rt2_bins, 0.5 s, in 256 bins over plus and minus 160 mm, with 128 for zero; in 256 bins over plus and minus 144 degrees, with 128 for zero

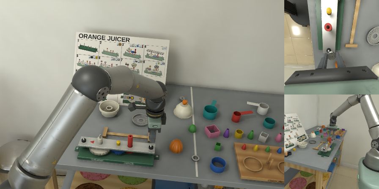R 461 -358 105, 0 -1 -100, 99 11 0, 27. Base. Camera -473 -351 990, 81 4 -59, 9 -99 5

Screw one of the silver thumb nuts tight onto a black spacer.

0 120 129 123 128 128 131 216 128 128 128
